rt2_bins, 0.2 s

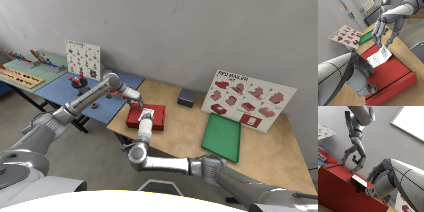R 478 113 107, 71 -4 -70, 70 -4 71, 18, tips 16 33 134, 25 67 135, 7 68 135, -11 43 72. L 583 210 96, 1 -2 -100, 0 100 -2, 34, tips 15 -26 134, 26 -76 135, 7 -76 135, -11 -44 72. Base. Head 6 50. Camera 130 10 671, 64 7 -77, 11 -99 0

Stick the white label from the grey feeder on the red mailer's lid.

0 128 128 128 128 128 128 211 128 128 128 128 128 128 128 128 128 128 128 128 128 128 128 128 128 128 166 128 128 128 128 128 128 128 128 128 128 128 128 128 128 128 128 128
